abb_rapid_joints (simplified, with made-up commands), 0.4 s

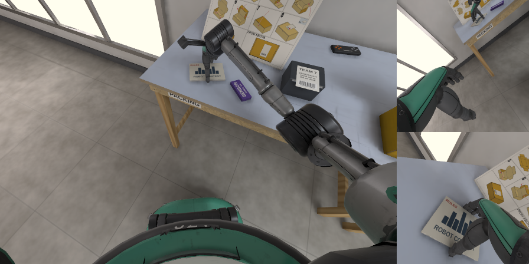R joints 61 13 -41 72 17 -74 36, 685 -93 794, 1 -1 -100, 100 -3 1, 96, tips 14 -11 123, 21 105 125, 4 105 125, -12 103 121, -28 99 105. L joints -18 35 70 123 89 -101 -41, 287 476 908, 8 -4 -100, -86 50 -9, 83, tips 14 2 124, 21 -96 125, 4 -96 125, -12 -96 121, -28 -97 106. Torso joints 186. Base. Head -5 50. Camera 158 -7 1212, 48 -6 -88, -8 -100 2
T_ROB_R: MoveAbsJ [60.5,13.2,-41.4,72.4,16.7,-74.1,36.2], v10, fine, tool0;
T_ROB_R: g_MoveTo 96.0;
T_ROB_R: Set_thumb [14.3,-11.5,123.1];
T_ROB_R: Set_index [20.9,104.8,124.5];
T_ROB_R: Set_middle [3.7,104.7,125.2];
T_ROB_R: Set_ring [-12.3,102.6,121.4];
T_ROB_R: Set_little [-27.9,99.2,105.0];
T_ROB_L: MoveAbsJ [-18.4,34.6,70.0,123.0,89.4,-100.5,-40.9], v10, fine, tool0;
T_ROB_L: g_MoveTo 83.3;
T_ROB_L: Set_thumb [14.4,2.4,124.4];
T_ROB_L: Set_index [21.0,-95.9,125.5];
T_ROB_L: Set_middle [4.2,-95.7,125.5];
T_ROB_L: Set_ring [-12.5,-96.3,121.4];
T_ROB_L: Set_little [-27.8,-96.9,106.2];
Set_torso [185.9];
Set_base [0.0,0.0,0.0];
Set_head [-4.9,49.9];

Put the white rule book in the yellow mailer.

T_ROB_R: MoveAbsJ [57.8,16.2,-41.7,78.7,27.2,-71.0,20.9], v100, fine, tool0;
T_ROB_R: g_MoveTo 86.5;
T_ROB_R: Set_thumb [13.5,-2.5,125.2];
T_ROB_R: Set_index [21.0,101.8,125.5];
T_ROB_R: Set_middle [3.9,101.0,125.7];
T_ROB_R: Set_ring [-12.1,100.0,121.8];
T_ROB_R: Set_little [-28.3,100.2,104.5];
T_ROB_L: MoveAbsJ [-18.3,34.6,70.0,122.9,89.3,-100.5,-40.9], v10, fine, tool0;
T_ROB_L: Set_thumb [14.5,2.4,124.5];
T_ROB_L: Set_index [20.9,-95.8,125.4];
T_ROB_L: Set_middle [4.2,-95.9,125.5];
T_ROB_L: Set_ring [-12.4,-96.4,121.4];
T_ROB_L: Set_little [-27.7,-96.7,106.5];
